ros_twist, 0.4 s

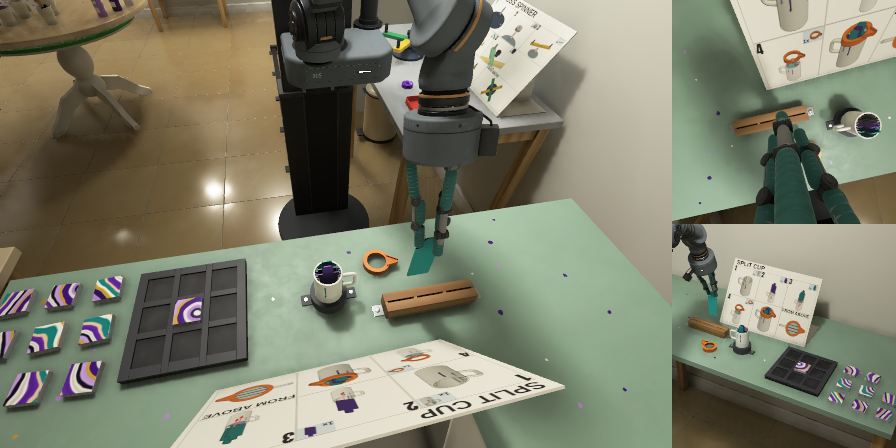R 735 75 1011, 38 0 -93, 47 -86 19, 24. Camera 1018 -137 1427, -63 12 -76, 19 98 0

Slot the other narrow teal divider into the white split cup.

twist: {linear: {x: -0.031, y: -0.209, z: 0.073}, angular: {x: 0.00, y: 0.00, z: 0.00}}
gripper: {position: 0.018}
